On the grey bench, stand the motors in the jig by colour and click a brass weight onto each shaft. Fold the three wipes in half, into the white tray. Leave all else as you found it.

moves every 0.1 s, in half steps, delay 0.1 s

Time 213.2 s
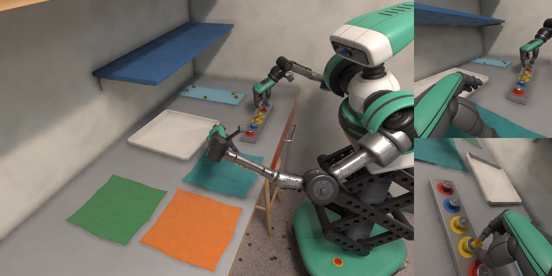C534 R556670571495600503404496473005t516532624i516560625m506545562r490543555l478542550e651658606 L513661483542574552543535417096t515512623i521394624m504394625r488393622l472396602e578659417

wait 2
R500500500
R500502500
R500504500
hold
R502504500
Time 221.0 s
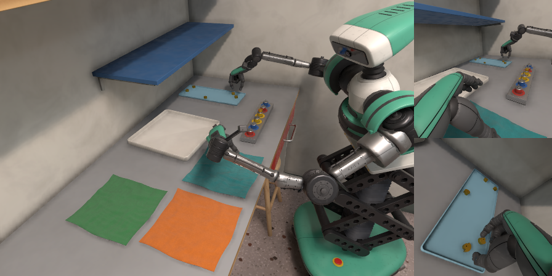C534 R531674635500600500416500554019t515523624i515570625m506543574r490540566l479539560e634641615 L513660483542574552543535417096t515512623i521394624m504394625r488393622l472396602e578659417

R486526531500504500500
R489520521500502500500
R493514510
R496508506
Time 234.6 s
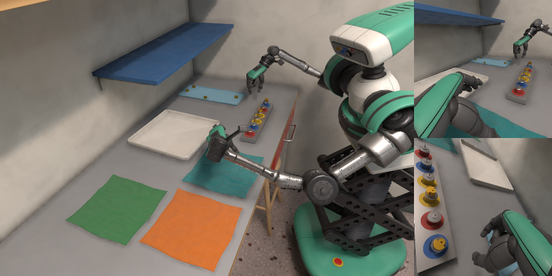C534 R551669612500600500409500458019t515523624i515571626m506543574r490541566l479539560e645651611 L514661483542574552543535417096t515512623i521394624m504394625r488393622l472396602e578659417

R438512560500484500500
R445516556502488500500
R455520549502492502500
R465524540
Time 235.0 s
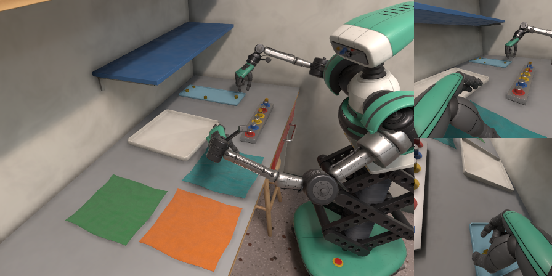C534 R539672623501600500415501448019t515523624i515571626m506543574r490541566l479539560e634639615 L513661483542574552543535417096t515512623i521394624m504394625r488393622l472396602e578659417

R472528530500498502500
R477530524
R481526517
R487520513
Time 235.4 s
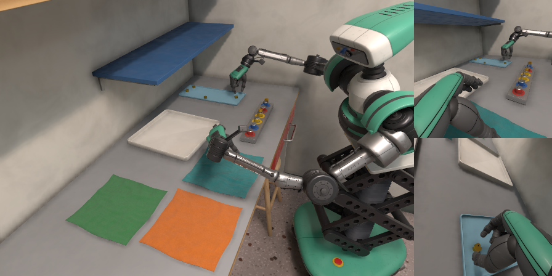C534 R533678628501600499416500446019t515523624i515571626m506543574r490541566l479539560e627640614 L513661484542574552543535417096t515512623i521394624m504394625r488393622l472396602e578659417

R493514509
R496508504
R498504502
hold
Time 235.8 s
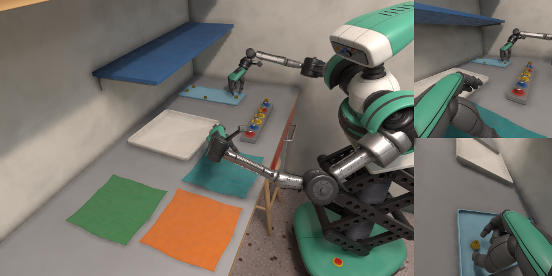C534 R531681630500600499416500446019t515523624i515571626m506543574r490541566l479539560e625641613 L514661483542574552543535417096t515512623i521394624m504394625r488393622l472396602e578659417

hold
hold
R500502498502490500500
R498504496502484500500
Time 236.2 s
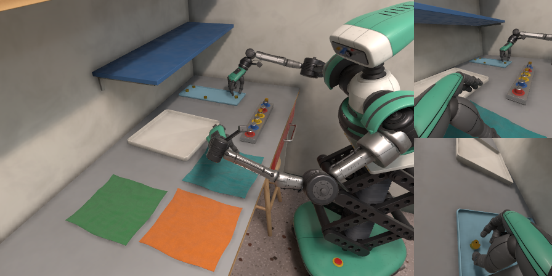C534 R531681630500600500417500444019t515523624i515571626m506543574r490541566l479539560e625642613 L514660483542574552543535417096t515512623i521394624m504394625r488393622l472396602e578659417

R498510496500486500500
R500514498
R500514500
R500512502
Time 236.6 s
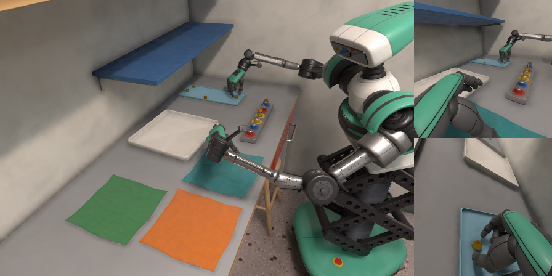C534 R531683629500600500421500439019t515523624i515571626m506543574r490541566l479539560e623643612 L513661483542574552543535417096t515512623i521394624m504394625r488393622l472396602e578659417

R500508500
R500506500
hold
R502502500
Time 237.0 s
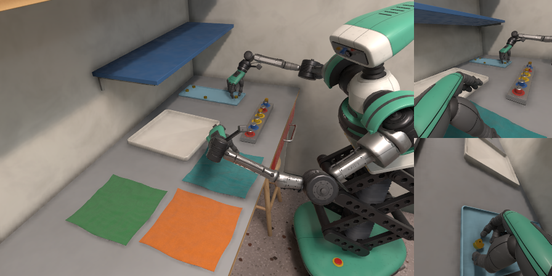C534 R530685629500600500420500439019t515523624i515571626m506543574r490541566l479539560e623643612 L513661483542574552543535417096t515512623i521394624m504394625r488393622l472396602e578659417

hold
Rt500505500i500494500
hold
Ri500494500
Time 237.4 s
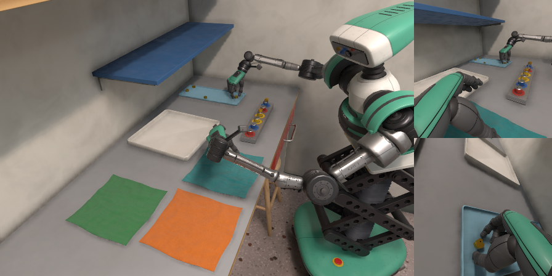C534 R531685629500600500420500439014t515526624i515567626m506543574r490541566l479539560e623643612 L514661483542574552543535417096t515512623i521394624m504394625r488393622l472396602e578659417

R500500500t500504500i501493500
Ri501494500
Rt500504500i501493499
Rt500504500i501493499
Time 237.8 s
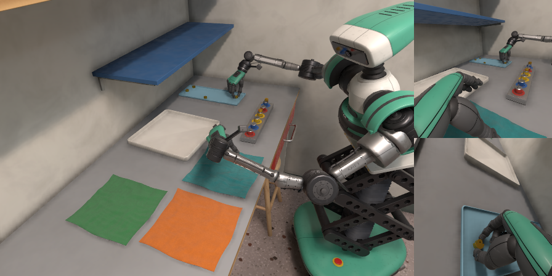C534 R530685629500600500420500439008t515530624i516562626m506544574r490541566l479539560e623643612 L514661483542574553543535417096t515512623i521394624m504394625r488393622l472396602e578659417

Rt500503499i500495498
Rt500508498i501491497m500500498r500500498l500501498
Rt501513496i502486495m500500497r500500497l501500497
Rt501515495m500500497l501500497
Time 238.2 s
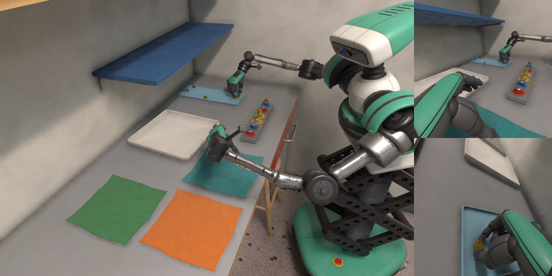C534 R531685629500600500420500439006t515530624i516559625m506544572r490541564l479539558e623643612 L513661483542574552543535417096t515512623i521394624m504394625r488393622l472396602e578659417

Ri502486495m500500497r500500497l501500497
Rm500500497r500500497
Rm500500497l500500498
Rm500500497r500500497l500500498
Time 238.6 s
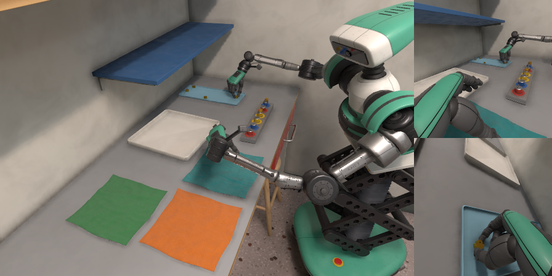C534 R531685629500600500420500439006t515531624i516559625m506544568r491540560l479539555e623643612 L514661483542574552543535417096t515512623i521394624m504394625r488393622l472396602e578659417

R500498500
R500494500t502514496m500500497r500501497l500501498
R500490500
R500486500
R500482500m500500497r499501499l500501499
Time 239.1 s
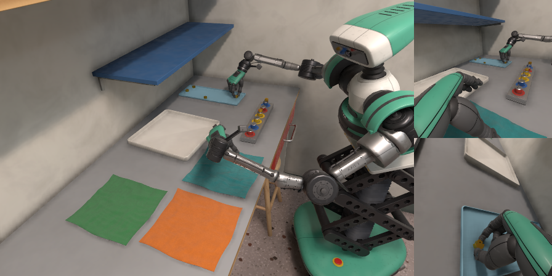C534 R530684629500600500421500439006t515531624i516559625m506544565r491541557l479540553e623643612 L513661483542574552543535417096t515512623i521394624m504394625r488393622l472396602e578659417

R502478498
R502480498
R502488500m500501499r500501499l500501499
hold
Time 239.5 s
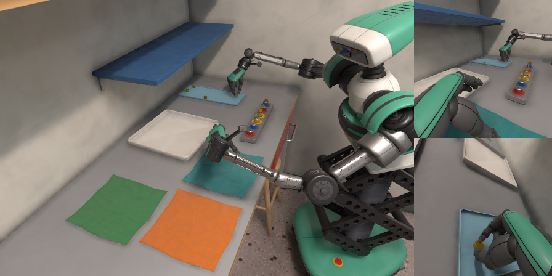C534 R531680629500600500420500439006t515531624i516559625m506544563r490542557l478541552e623642613 L514661483542574552543535417096t515512623i521394624m504394625r488393622l472396602e578659417

R500498500
hold
hold
R504492496
R507484490500502500500
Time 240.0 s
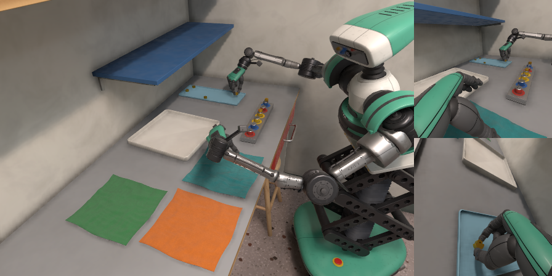C534 R531680629500600500420500439006t515531624i516559625m506545562r490543556l478542551e623642613 L513661483542574552543535417096t515512623i521394624m504394625r488393622l472396602e578659417

R513474481500504502500
R516468471500506502500e541474515
R523464460500508500500e551466517
R527464450500510500500e553474513
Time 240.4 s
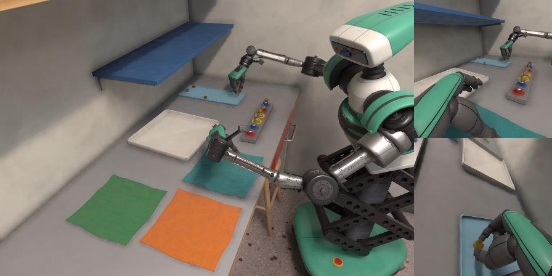C534 R533675625499600500418500442006t515531624i516559625m506545562r490543556l478542551e631637615 L513661484542574552543535417096t515512623i521394624m504394625r488393622l472396602e578659417

R532470440498510500500e550508501
R536478436498512500500
R540484435498516498500
R542486435500516498500
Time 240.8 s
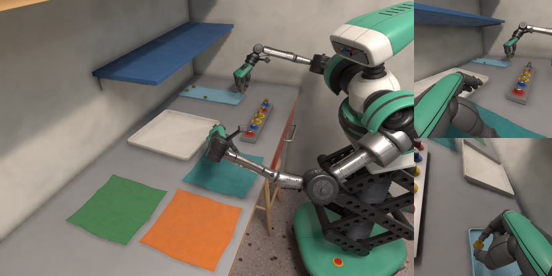C534 R541669614499600500414500450006t515531624i516559625m506545562r490543556l478542551e640642614 L513660483542574553543535417096t515512623i521394624m504394625r488393622l472396602e578659417

R544488435500516500500
R544490433500516500500
R544490433498516500500
R542492435498516498500
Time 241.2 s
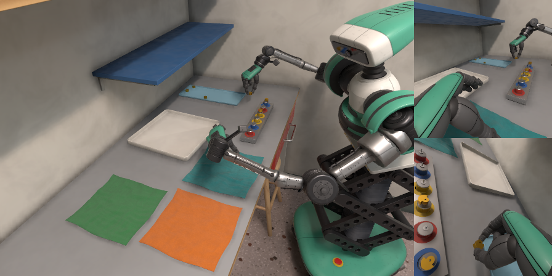C534 R550667601499600501408499461006t515531624i516559625m506545562r490543556l478542551e648652610 L514661483542574552543535417096t515512623i521394624m504394625r488393622l472396602e578659417

R542498437500514498500
R540504439500512500500
R537508446500508500500
R529512456500506500500
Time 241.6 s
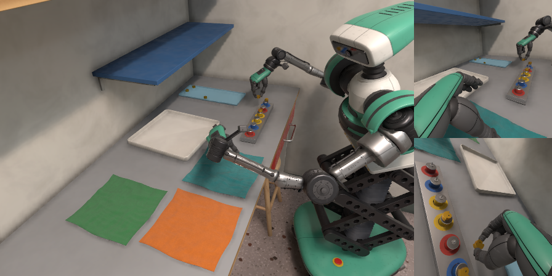C534 R558666589499600501404499471006t515531624i516559625m506545562r490543556l478542551e655658606 L513661483542574552543535417096t515512623i521394624m504394625r488393622l472396602e578659417

R520514469500504500500
R513514479
R507510490
R504506496
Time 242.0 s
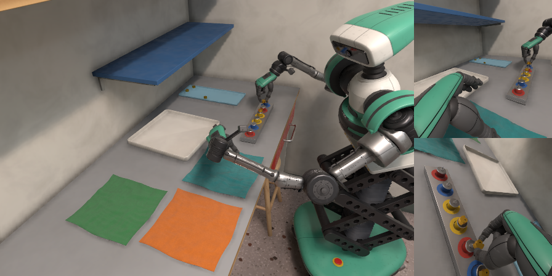C534 R562669583499600501404499473006t515531624i516559625m506545562r490543556l478542551e658660603 L514661483542574552543535417096t515512623i521394624m504394625r488393622l472396602e578659417

hold
hold
R500500500
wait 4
R500500502
R500500502502500502500
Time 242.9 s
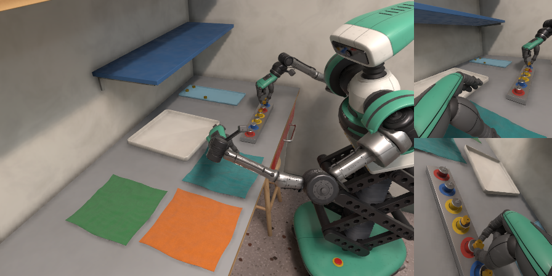C534 R562670583499600501404499473006t515531624i516559625m506545562r490543556l478542551e658660603 L514661483542574552543535417096t515512623i521394624m504394625r488393622l472396602e578659417

hold
hold
R500500500
R500504500
hold
